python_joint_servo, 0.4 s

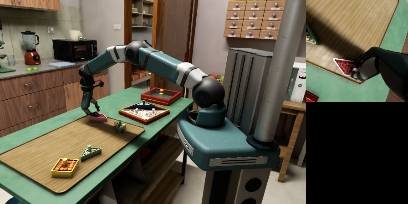R joints 41 65 52 63 -82, 521 -440 50, -45 -40 -80, 60 53 -60, 12, tips 15 30 125, 21 61 125, 4 54 126. Torso joints 620. Base. Camera 354 680 519, -13 -93 -34, -99 12 4
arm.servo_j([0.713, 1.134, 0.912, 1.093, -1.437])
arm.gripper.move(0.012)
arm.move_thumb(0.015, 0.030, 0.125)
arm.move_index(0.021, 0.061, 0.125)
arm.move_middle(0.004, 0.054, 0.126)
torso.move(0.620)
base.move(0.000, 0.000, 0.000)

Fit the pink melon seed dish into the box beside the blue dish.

arm.servo_j([0.698, 1.132, 0.903, 1.103, -1.433])
arm.gripper.move(0.000)
arm.move_thumb(0.016, 0.047, 0.120)
arm.move_index(0.020, 0.053, 0.123)
arm.move_middle(0.005, 0.051, 0.124)
